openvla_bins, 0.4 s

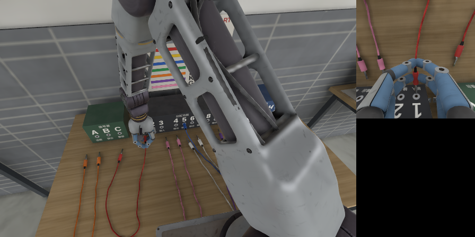R -144 102 708, 0 72 70, -98 12 -12, 0, tips 19 -3 146, 18 5 147, -18 11 145, -18 -12 145. Base. Head -10 47. Camera 637, 0 -68 -73

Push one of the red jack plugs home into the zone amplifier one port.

127 125 131 133 128 125 0 128 128 128 128 128 128 128 128 128 128 128 128 128 128 128 128 128
